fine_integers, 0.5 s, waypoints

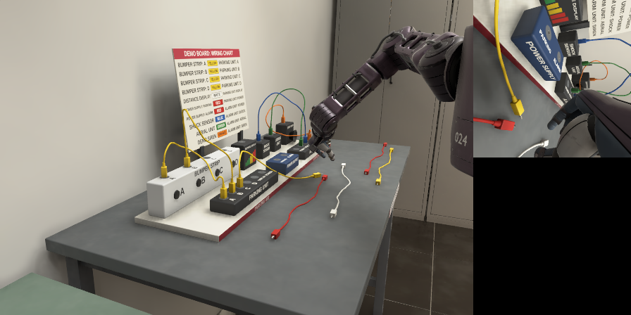R 150 -631 75, -59 -26 -77, 42 -91 -2, 15, tips 13 20 104, 13 59 106, 5 36 63, -8 34 55, -18 33 50. Base. Camera 512 549 396, -6 -96 -26, -100 7 -1
15020,-63141,7526,27672,6163,-10084,1548,1253,1979,10425,1265,5931,10571,548,3643,6251,-848,3399,5531,-1831,3299,4973,0,0,0

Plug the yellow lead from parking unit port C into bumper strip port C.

14846,-63436,4453,28100,5300,-10263,1570,1189,1952,10455,1259,5964,10580,541,3652,6269,-849,3400,5533,-1806,3304,4933,0,-6,-1
